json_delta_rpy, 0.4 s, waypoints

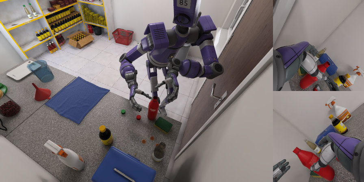R 433 -382 1004, 82 56 -13, 57 -82 2, 84, tips 15 -2 124, 21 96 126, 4 96 126, -13 96 122. L 447 -284 1075, 31 -91 -26, -95 -32 0, 86, tips 15 4 124, 21 -97 125, 4 -97 125, -13 -98 121. Camera 841 -563 1632, -62 20 -76, 30 95 0

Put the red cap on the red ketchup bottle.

{"right": {"position": {"x": -0.3, "y": -1.1, "z": 0.5}, "rotation": {"roll": 0.0, "pitch": -0.1, "yaw": 0.0}, "grip": 0.90, "thumb": {"thumb_x": 0.0, "thumb_y": -2.5, "thumb_z": 0.0}, "index": {"index_x": 0.5, "index_y": 3.0, "index_z": 0.0}, "middle": {"middle_x": 0.0, "middle_y": 1.6, "middle_z": 0.0}, "ring": {"ring_x": 0.0, "ring_y": -9.5, "ring_z": -1.0}}, "left": {"position": {"x": -0.1, "y": 0.0, "z": 0.1}, "thumb": {"thumb_x": 0.0, "thumb_y": 0.9, "thumb_z": 0.0}, "middle": {"middle_x": 0.0, "middle_y": 0.0, "middle_z": -0.2}, "ring": {"ring_x": 0.0, "ring_y": 0.7, "ring_z": 0.3}}}
